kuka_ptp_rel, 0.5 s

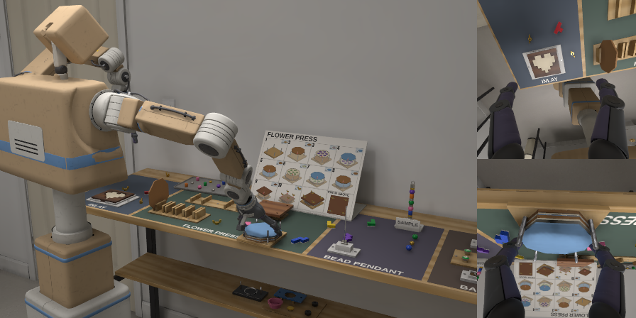R joints 68 83 -112 105 -8 -16 -1, 396 -476 38, 61 8 -79, -14 99 -1, 112, tips 0 -65 147, 0 63 147. L joints 124 20 -111 106 -73 28 -96, 370 176 261, 0 0 -100, 0 -100 0, 126, tips 0 75 146, 0 -74 147. Torso joints 597. Base. Camera -870 -1413 692, 75 61 -26, 63 -78 -1

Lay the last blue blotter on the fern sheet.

R: PTP_REL {A1 -0.61, A2 -0.26, A3 -0.26, A4 -0.20, A5 1.23, A6 -0.26, A7 -0.40}
R: GRIP(96.7)
R: SET_thumb({thumb_x 0.0, thumb_y -3.2, thumb_z -1.3})
R: SET_index({index_x 0.0, index_y 5.6, index_z -1.4})
